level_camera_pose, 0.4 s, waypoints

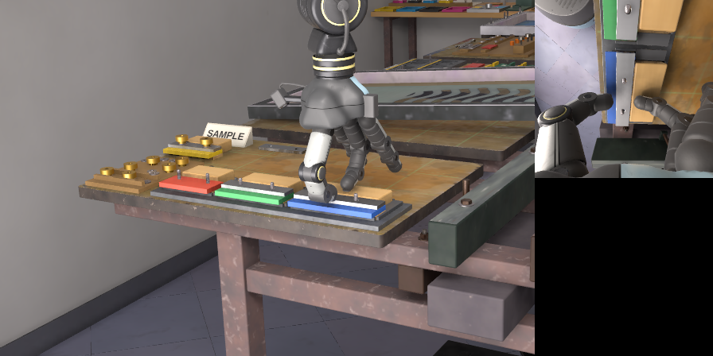R 81 394 1247, 0 100 3, 56 -2 83, 32, tips 0 -29 158, 30 123 158, 0 26 160, -30 124 158. Base. Camera 431, -2 28 96, 100 6 0
R520599562500600503556498583032t500500500i500500500m500500500r500500500 B500500500

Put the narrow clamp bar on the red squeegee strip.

R520595564500600500556500583032t500501500i500501499m500499500r500501500
